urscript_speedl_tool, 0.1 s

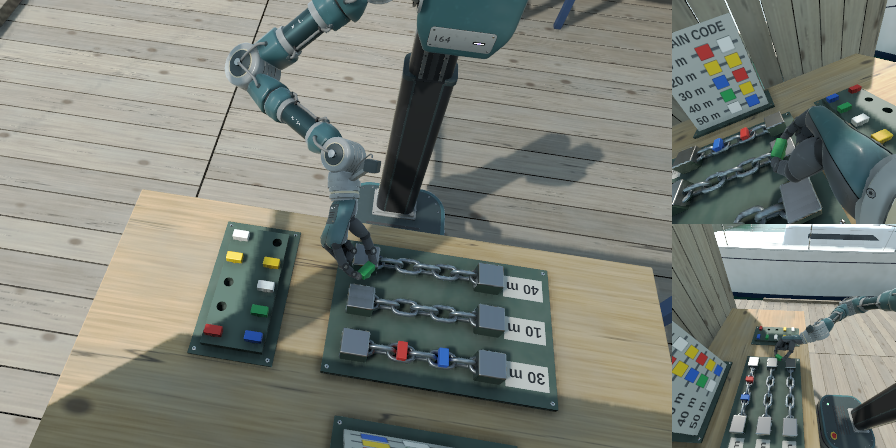R 97 877 438, 57 62 -54, -69 -1 -73, 17, tips 15 25 124, 15 68 125, 7 45 62, -10 42 56, -22 42 51. Base. Camera 986, 4 85 52, 100 -5 0

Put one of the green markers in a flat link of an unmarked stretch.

speedl(in_tool([0.113, -0.203, 0.166, 0.72, -0.09, -0.62]), a=5)
rq_move(251)
set_thumb([0.000, 0.000, 0.000])
set_index([0.000, 0.000, 0.000])
set_middle([0.000, 0.000, 0.000])
set_ring([0.000, 0.000, 0.000])
set_little([0.000, 0.000, 0.000])
set_base([0.000, 0.000, 0.00])
